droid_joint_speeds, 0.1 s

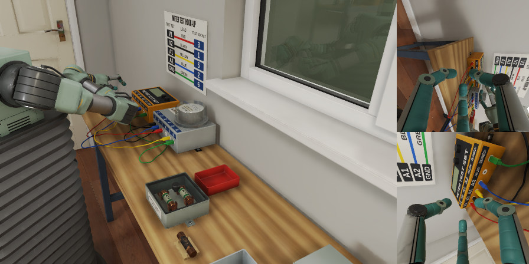R joints 59 5 -72 102 50 -142 -20, 604 -7 916, 86 -23 -46, -27 55 -79, 51, tips 0 -33 146, 29 17 147, -29 17 147. L joints 16 52 -9 106 -114 54 -13, 566 303 880, 71 -56 -42, 57 11 82, 28, tips 0 22 146, 19 -11 146, -19 -11 147. Torso joints 299. Base. Camera -488 -932 1397, 81 39 -45, 43 -90 0

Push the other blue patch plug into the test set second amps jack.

[0.03, 0.01, -0.02, 0.01, 0.07, -0.04, 0.05, 0.64, 0.000, 0.000, 0.000, 0.000, 0.000, 0.000, 0.000, 0.000, 0.000, 0.01, 0.01, 0.00, 0.01, -0.01, 0.01, 0.02, 0.80, 0.000, 0.000, 0.000, 0.000, 0.000, 0.000, 0.000, 0.000, 0.000, -0.007, 0.000, 0.000, 0.00]
